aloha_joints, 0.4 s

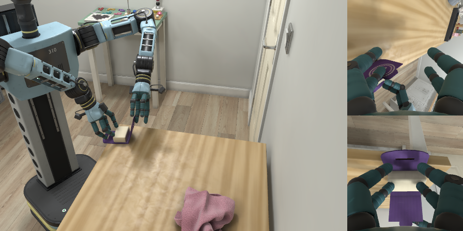R joints 127 4 -130 116 77 -34 -8, 417 57 35, 37 28 -88, -60 80 0, 37, tips 18 -27 131, 19 26 131, -19 27 131, -19 -27 131. L joints 116 63 -124 117 -79 23 -7, 525 125 121, 48 -63 -61, 37 -49 79, 70, tips 19 43 131, 19 -44 131, -19 -43 131, -19 43 132. Torso joints 594. Base. Camera 1266 -487 815, -55 60 -59, 74 68 0
[2.019, 1.101, -2.165, 2.043, -1.379, 0.407, -0.127, 0.63, 0.019, 0.043, 0.131, 0.019, -0.044, 0.131, -0.019, -0.043, 0.131, -0.019, 0.043, 0.132, 2.213, 0.064, -2.264, 2.027, 1.339, -0.595, -0.136, 0.33, 0.018, -0.027, 0.131, 0.019, 0.026, 0.131, -0.019, 0.027, 0.131, -0.019, -0.027, 0.131, 0.594, 0.000, 0.000, 0.000]

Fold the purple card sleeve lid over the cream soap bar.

[2.067, 1.110, -2.175, 2.203, -1.665, 0.422, 0.219, 0.63, 0.019, 0.043, 0.131, 0.019, -0.044, 0.131, -0.019, -0.042, 0.131, -0.019, 0.043, 0.132, 2.198, 0.054, -2.272, 2.011, 1.351, -0.593, -0.150, 0.33, 0.018, -0.027, 0.131, 0.019, 0.026, 0.131, -0.019, 0.027, 0.133, -0.019, -0.028, 0.133, 0.593, 0.000, 0.000, 0.000]
